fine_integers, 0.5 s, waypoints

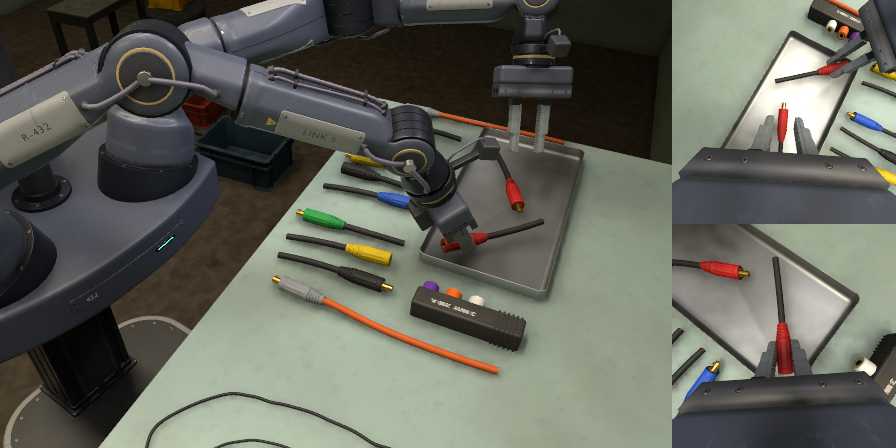R 566 306 34, 30 38 -87, 78 -63 0, 20. L 580 482 112, 27 -42 -87, -84 -55 0, 29. Camera 776 -342 640, -42 62 -66, 82 57 1
56578,30619,3445,-25641,-12269,-6653,2040,58015,48217,11181,24765,-13390,6613,2857

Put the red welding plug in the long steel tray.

56616,30591,2203,-25610,-12264,-6753,3540,57959,48147,13108,24751,-13386,6572,2857
